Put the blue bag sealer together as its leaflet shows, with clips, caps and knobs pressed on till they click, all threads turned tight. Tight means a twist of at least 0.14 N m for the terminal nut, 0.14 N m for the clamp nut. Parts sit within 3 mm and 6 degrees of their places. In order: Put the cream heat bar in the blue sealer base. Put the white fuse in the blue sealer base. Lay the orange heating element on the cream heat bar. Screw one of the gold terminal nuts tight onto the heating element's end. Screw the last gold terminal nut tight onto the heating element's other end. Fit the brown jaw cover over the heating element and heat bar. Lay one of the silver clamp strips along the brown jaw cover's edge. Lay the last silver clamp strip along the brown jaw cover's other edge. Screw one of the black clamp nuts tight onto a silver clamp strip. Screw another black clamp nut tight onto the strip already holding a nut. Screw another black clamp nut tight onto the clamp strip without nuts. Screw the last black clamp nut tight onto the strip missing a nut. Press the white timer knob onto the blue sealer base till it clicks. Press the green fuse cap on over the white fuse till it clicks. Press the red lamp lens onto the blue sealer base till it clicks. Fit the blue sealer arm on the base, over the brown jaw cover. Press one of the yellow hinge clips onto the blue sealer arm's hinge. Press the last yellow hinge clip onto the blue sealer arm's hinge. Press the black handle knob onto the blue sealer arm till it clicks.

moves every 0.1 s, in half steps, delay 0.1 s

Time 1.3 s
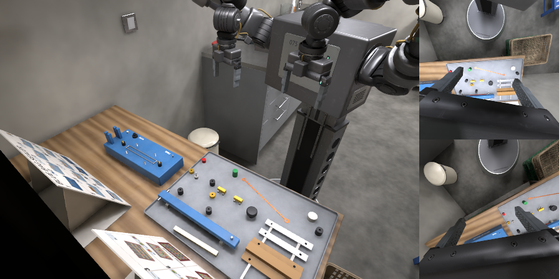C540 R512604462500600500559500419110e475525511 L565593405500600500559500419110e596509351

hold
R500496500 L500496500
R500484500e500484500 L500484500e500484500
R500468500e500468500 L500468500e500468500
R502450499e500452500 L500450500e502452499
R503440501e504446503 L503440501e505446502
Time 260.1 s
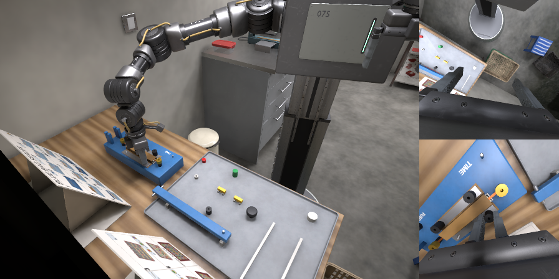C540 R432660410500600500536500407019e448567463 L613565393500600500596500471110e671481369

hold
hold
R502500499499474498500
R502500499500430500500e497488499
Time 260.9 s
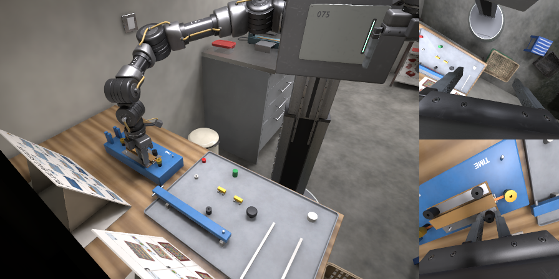C540 R432660410500600500577500436026e448566463 L613565393500600500596500471110e671481369

R500500500500368500500
R500500500500368500500
R500500500500368500500e499484498
R501500502500368500500
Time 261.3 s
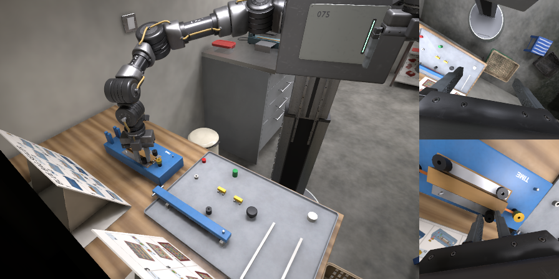C540 R432660410500600500599500515026e448565463 L613565393500600500596500471110e671481369

R501498502498368501500
R502498499498368501500
R500500500500370500500
R500500500501368502500
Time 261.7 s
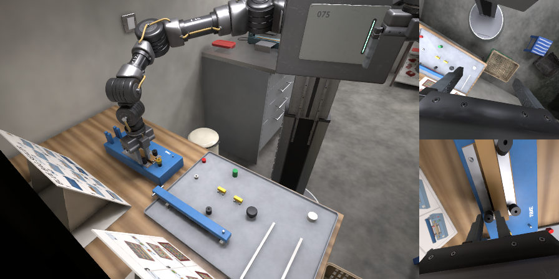C540 R432659410500600500554500584026e448563462 L613565393500600500596500471110e671481369

R500500500501370502500e500486496
R500500500498370501500
R500498500500368500500
R500500500500370500500
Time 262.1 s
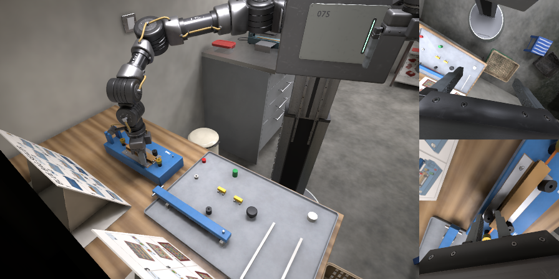C540 R432660410500600500473500596026e447561461 L613565393500600500596500471110e671481369

R500500500500368500500
R500500500500370500500
R500498500500370500500e499486494
R500498500500370500500
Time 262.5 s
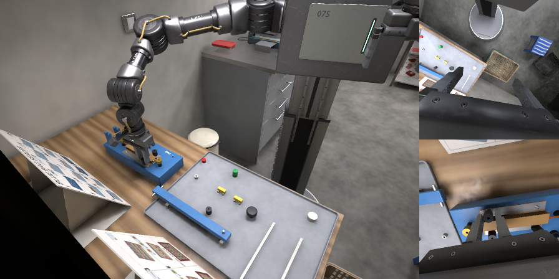C540 R432660411500600500410500543026e447559461 L613565393500600500596500471110e671481369

R500500500500370500500
R500500500498370501500
R501500497498370501500
R500498500500368500500e499484489
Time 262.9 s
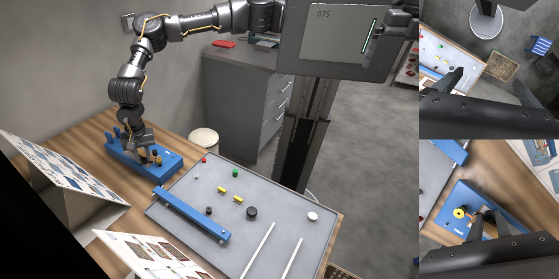C540 R432660410500600500408500462026e447557459 L613565393500600500596500471110e671481369

R502500499500394500500
R500498500500440500500
R501500502500478500500
hold
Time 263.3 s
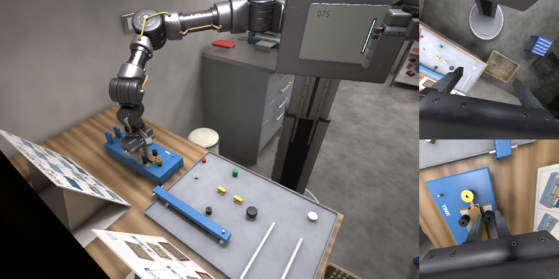C540 R432660410500600500444500417026e447555458 L613565393500600500596500471110e671481369

hold
R500500500
hold
R502500499500500500488
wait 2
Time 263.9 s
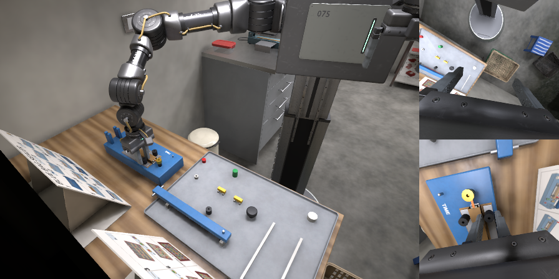C540 R432660410500600500445500417026e447555458 L613565393500600500596500471110e671481369

hold
hold
hold
R500500500500526500492
R500500500500572500500
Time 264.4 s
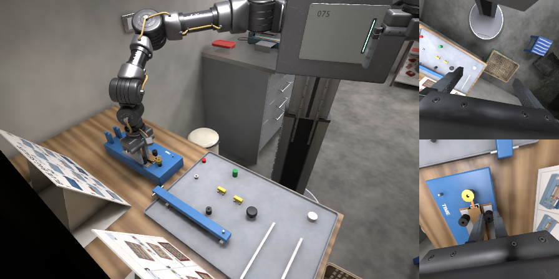C540 R432660410500600500444500417020e447555458 L613565393500600500596500471110e671481369

R500500500500610500500
R498498501500628500500
R498498501500630500500
R498498501500630500500
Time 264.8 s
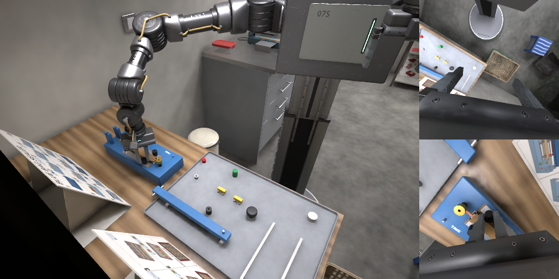C540 R432660410500600500404500471020e447557459 L613565393500600500596500471110e671481369

R498498501500630500500
R498498501500630500500e500504500
R499498503500632500500
R499498503500632500500
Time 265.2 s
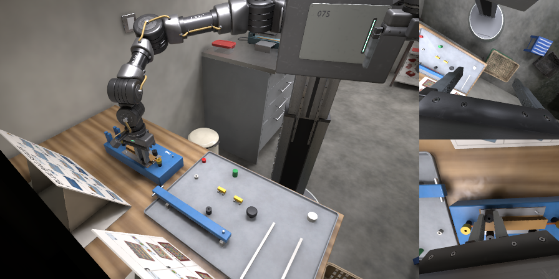C540 R432660410500600500414500552020e447559460 L613565393500600500596500471110e671481369

R499498503500632500500
R499498503500632500500
R499498503500630500500
R501498502500632500500
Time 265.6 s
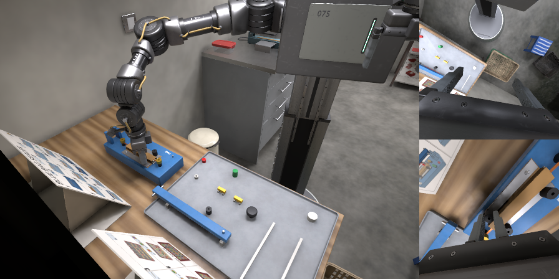C540 R432660410500600500482500598020e448561461 L613565393500600500596500471110e671481369

R501498502500632500500
R501498502500632500500e501504506
R501498502500630500500
R501498502500630500500
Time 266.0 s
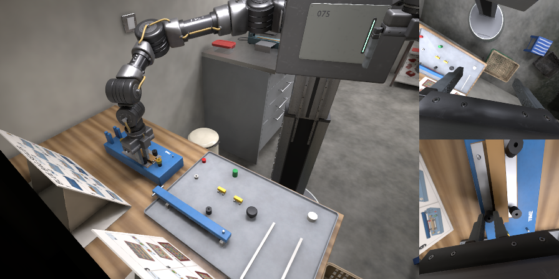C540 R432660410500600500562500579020e448563462 L613565393500600500596500471110e671481369

R501498502500632500500
R501498502500632500500
R501498502500632500500
R501498502500630500500
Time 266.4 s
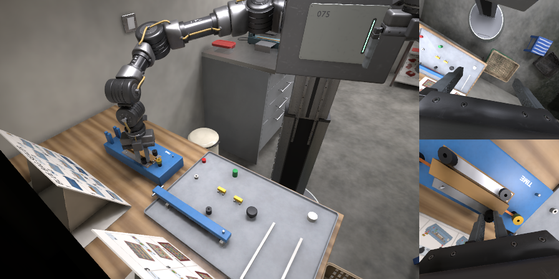C540 R432660410500600500600500506020e448564463 L613565393500600500596500471110e671481369

R500498500500630500500e501504502
R500498500500632500500
R500498500500632500500
R500498500500630500500
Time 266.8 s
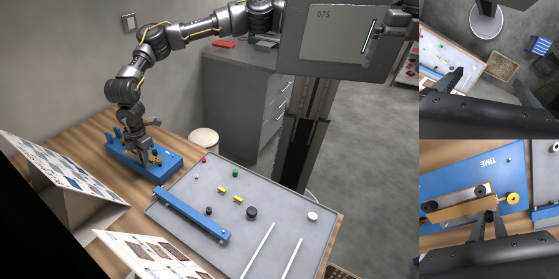C540 R432660410500600500571500429020e448566463 L613565393500600500596500471110e671481369

R500498500500606500510
R500498500500562500506
hold
hold
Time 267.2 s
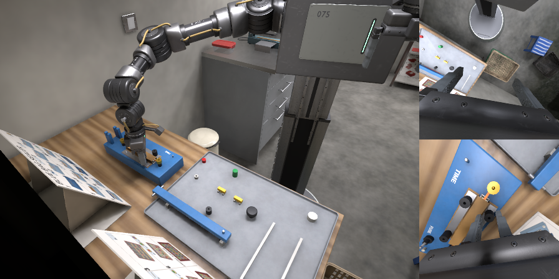C540 R432660410500600500520500402029e448568463 L613565393500600500596500471110e671481369

R500500500500474500500
R500500500500428500500
R500498500500388500500e498486496
R501498502500372500500
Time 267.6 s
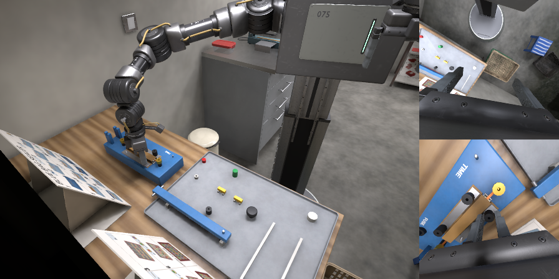C540 R432660410500600500545500411026e448568463 L613565393500600500596500471110e671481369

R503498501500368500500
R503500501500366500500
R500500500500366500500
R500500500500366500500
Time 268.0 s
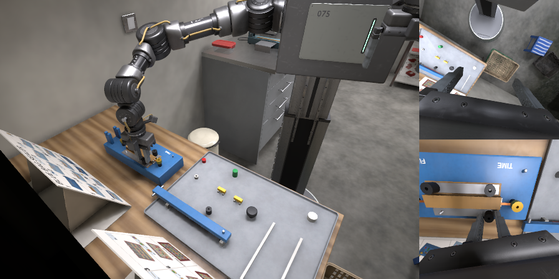C540 R432660410500600500597500475026e448565463 L613565393500600500596500471110e671481369

R500500500500368500500
R500500500498368501500e496484497
R501500502498368501500
R501498502500368500500
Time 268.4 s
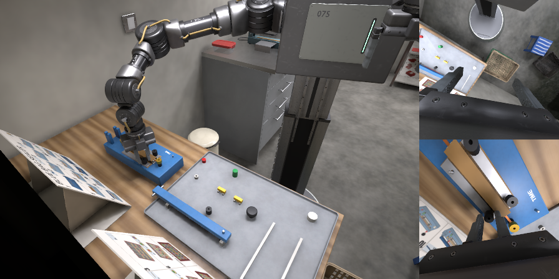C540 R432660410500600500582500557026e448564462 L613565393500600500596500471110e671481369

R501498502500368500500
R499498498500368500500
R498500501500366500500
R500500500500366500500
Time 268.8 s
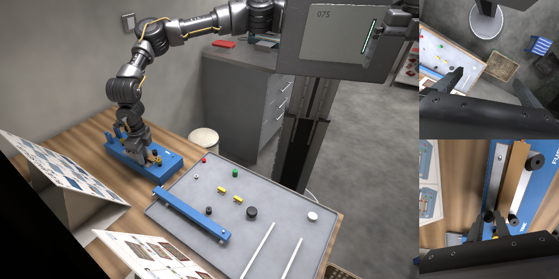C540 R432659410500600500511500599026e448562462 L613565393500600500596500471110e671481369

R500500500498368501500e498488496
R502500499498368501500
R500500500498366501500
R500500500500368500500
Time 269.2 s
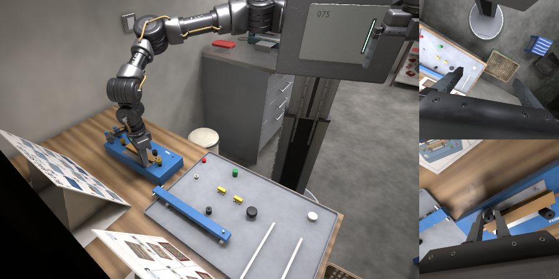C540 R432660410500600500432500573026e447560461 L613565393500600500596500471110e671481369

R500500500500368500500
R499498498500368500500e501484493
R500500500500392500500
R500498500498438501500
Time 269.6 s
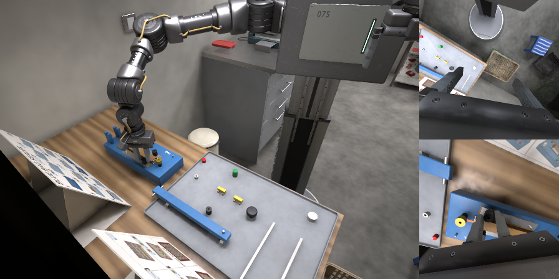C540 R432660410500600500400500497026e447558460 L613565393500600500596500471110e671481369

hold
hold
hold
R500500500500500500475
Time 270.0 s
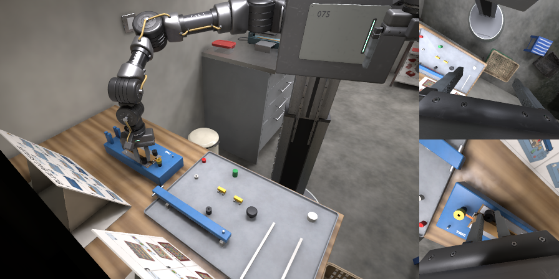C540 R432660410500600499402500480026e447557460 L613565393500600500596500471110e671481369

hold
hold
hold
R499500498501508502500
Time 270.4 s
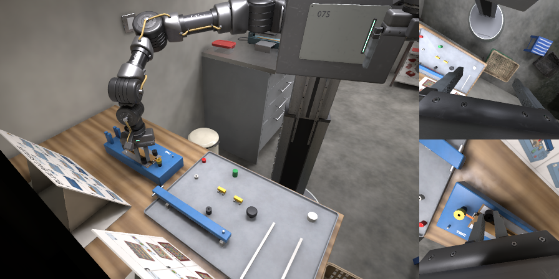C540 R432660410500600500402500480020e447557460 L613565393500600500596500471110e671481369

R499500498500550500500
R500500500500596500500
R500500500500628500500
R500500500500638500500
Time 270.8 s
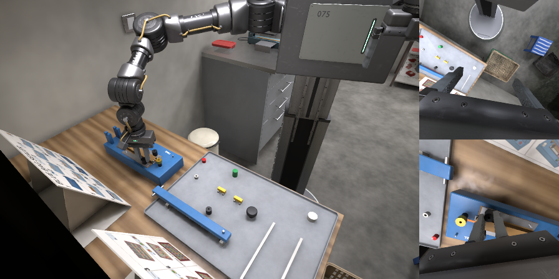C540 R432660410500600500402500518020e447558460 L613565393500600500596500471110e671481369

R498500501500638500500
R498500501500638500500e500506500
R498500501500636500500
R498500501500638500500
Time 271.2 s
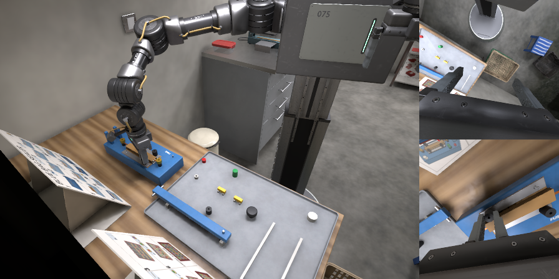C540 R432660410500600500451500587020e447560461 L613565393500600500596500471110e671481369

R498500501499638498500
R498500501499638498500
R498498501500638500500
R498498501500638500500
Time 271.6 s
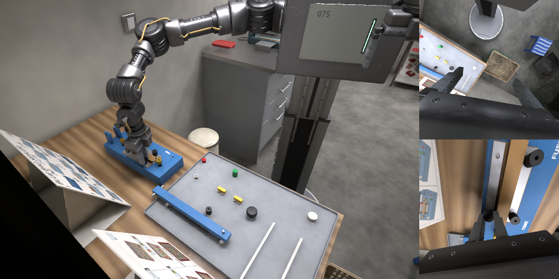C540 R432660410500600500537500593020e448562462 L613565393500600500596500471110e671481369

R499498503500636500500e500506504
R499498503500638500500
R499498503500638500500
R499498503500630500500
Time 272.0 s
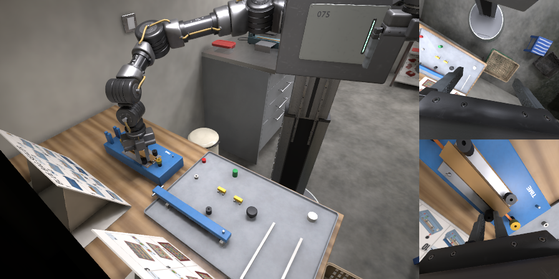C540 R432660410500600500595500530020e448564462 L613565393500600500596500471110e671481369

R499498503500588500500
hold
hold
hold
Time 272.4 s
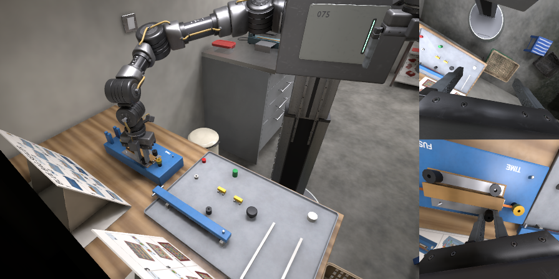C540 R432660410500600500598500481020e448565463 L613565393500600500596500471110e671481369

R502498504500528500500
R501498502500556500500
R501498502499574498500
R501498502499572498500
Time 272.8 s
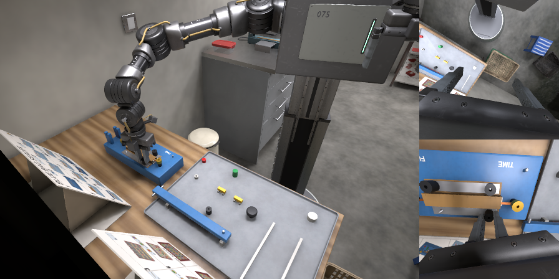C540 R432660410500600500592500460020e448566463 L613565393500600500596500471110e671481369

R501498502500550500500
hold
hold
hold
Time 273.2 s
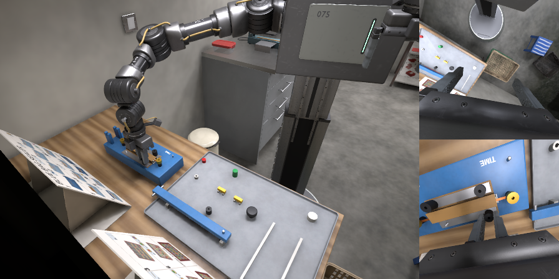C540 R432660410500600500577500437020e448567463 L613565393500600500596500471110e671481369

R501498502500538500500e499496498
R501498502499568498500
R501498502499564498500
hold
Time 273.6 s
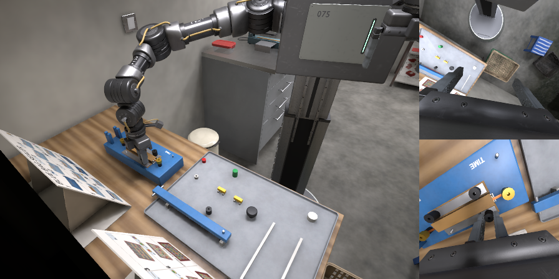C540 R432660410500600500559500419020e448566463 L613565393500600500596500471110e671481369

R501498502500510500500
hold
hold
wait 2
R500498500500530500500
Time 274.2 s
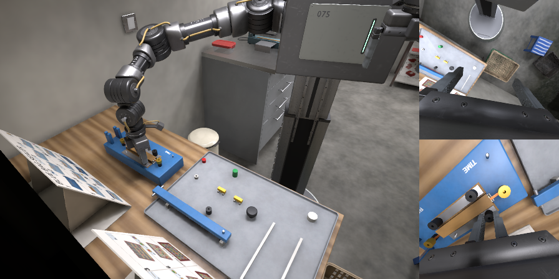C540 R432660410500600500552500415020e448567464 L613565393500600500596500471110e671481369

R500498500502556499500
R500498500500552500500
R500498500500528500500
hold
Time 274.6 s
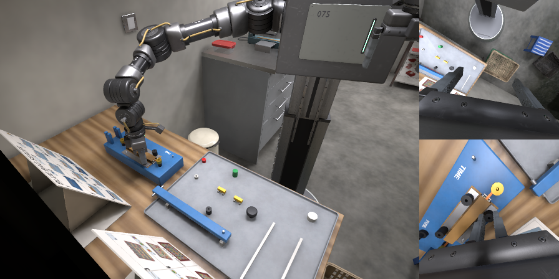C540 R432660410500600500530500405019e448567463 L613565393500600500596500471110e671481369

hold
hold
R500498500500502500511
hold
hold
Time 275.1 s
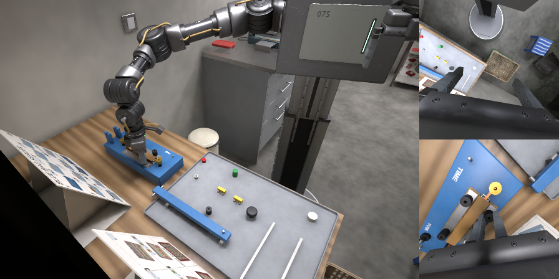C540 R432660410500600500527500404019e448568463 L613565393500600500596500471110e671481369

R501500502500500500500
hold
hold
hold
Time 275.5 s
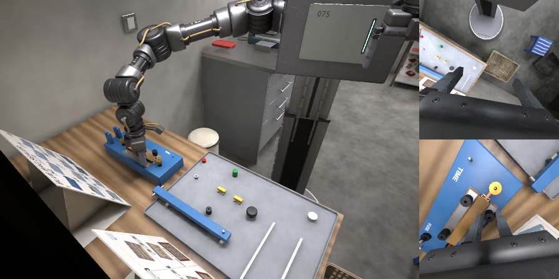C540 R432660410500600500527500404030e448567464 L613565393500600500596500471110e671481369

hold
R500486500
R504474498500496500505
R518466486500478500500
R536470473500456500500
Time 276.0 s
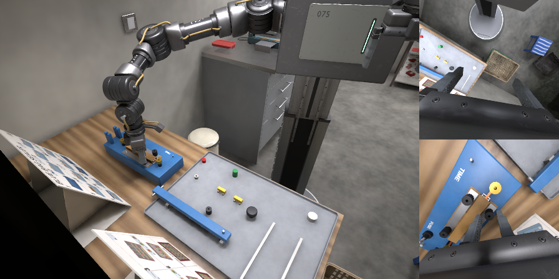C540 R432657410500600500528500404035e448567464 L613565393500600500596500471110e671481369

R558478455500426500500
R573488445500404500500e504488455
R585496437500392500500e508488440
R586502436500388500500e510480432
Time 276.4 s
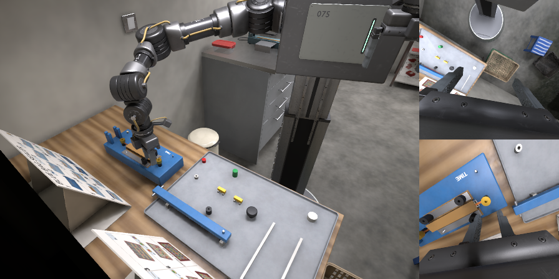C540 R443653402500600500570500429035e448565460 L613565393500600500596500471110e671481369

R586506436500388500500
R585508437500388500500
R583510438500390500500
R585512437500388500500
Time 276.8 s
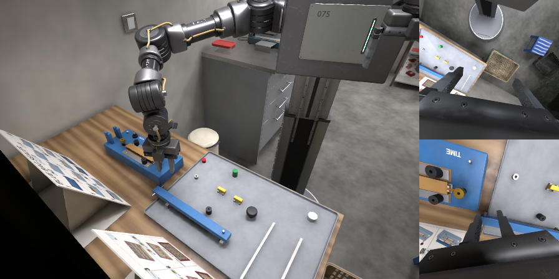C540 R459654390500600500600500493035e451563447 L613565393500600500596500471110e671481369

R586516436500388500500e534504420
R585518437500390500500
R586520436500388500500
R585522437500388500500
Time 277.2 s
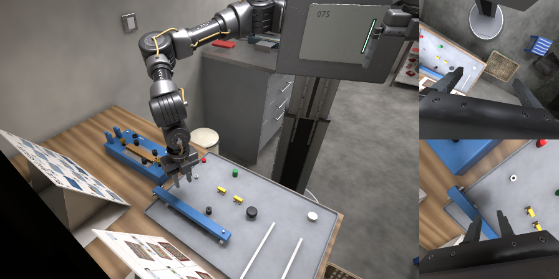C540 R474657378500600500580500561035e457565433 L613565393500600500596500471110e671481369

R583528438498390501500
R577532441498398501500
R563534452500416500500
R545534466500442500500
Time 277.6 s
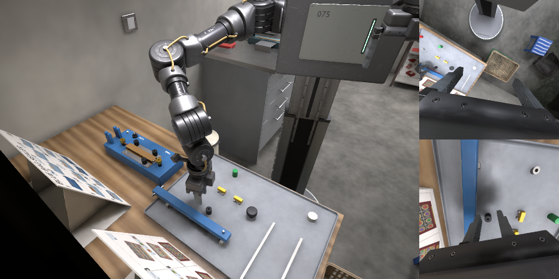C540 R490663366500600500522500597035e467567418 L613565393500600500596500471110e671481369

R523530484500468500500
R509522495
R499512503
hold
